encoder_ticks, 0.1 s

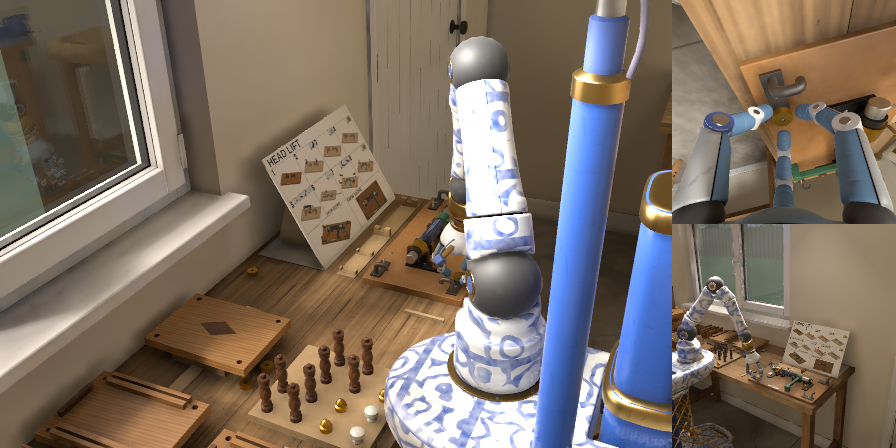R joints 56 29 -8 128 29 8 -48, 250 -376 50, 12 -24 -96, 73 -64 25, 31, tips 0 -24 146, 21 12 146, -21 12 146. Torso joints 518. Base. Camera -152 901 893, 43 -77 -47, -89 -46 -5
2687,2378,1956,3508,2374,2141,1496,31,0,-24,146,21,12,146,-21,12,146,518,0,0,2048

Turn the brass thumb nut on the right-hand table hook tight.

2643,2413,1899,3412,2251,2309,1419,32,0,-24,146,20,11,146,-21,12,147,518,0,0,2048
